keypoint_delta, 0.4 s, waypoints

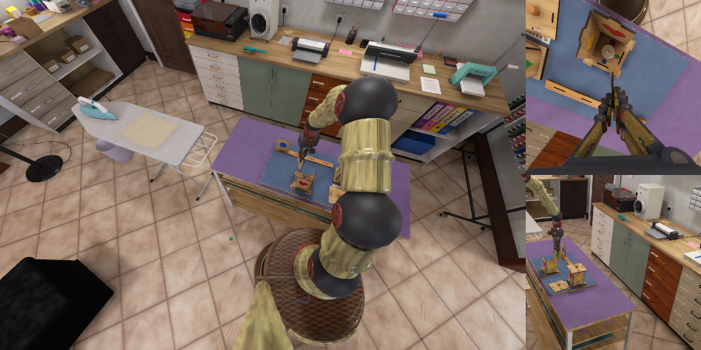R 229 850 565, 0 100 1, -99 0 -11, 3. Base. Head 0 62. Camera 1022, 0 89 46, 100 0 0

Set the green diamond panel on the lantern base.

R473502438495499491505499507 B500500500 E500499
